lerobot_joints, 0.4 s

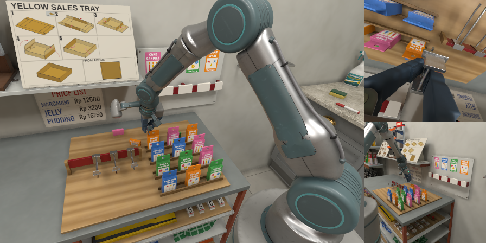R joints -20 38 100 -22 26 47, 645 179 958, 34 -5 -94, 16 99 0, 3. Torso joints 223. Base. Camera -40 434 1507, 69 -44 -57, -49 -87 7
{"j1.pos": -19.8, "j2.pos": 38.0, "j3.pos": 99.8, "j4.pos": -21.5, "j5.pos": 26.1, "j6.pos": 47.1, "grip.pos": 3, "t1.pos": 222.9, "forward.pos": 0.0, "left.pos": 0.0, "turn_left.pos": 0.0}

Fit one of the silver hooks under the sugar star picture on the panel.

{"j1.pos": -9.5, "j2.pos": 35.6, "j3.pos": 101.7, "j4.pos": -15.9, "j5.pos": 24.8, "j6.pos": 32.0, "grip.pos": 0, "t1.pos": 222.9, "forward.pos": 0.0, "left.pos": 0.0, "turn_left.pos": 0.0}
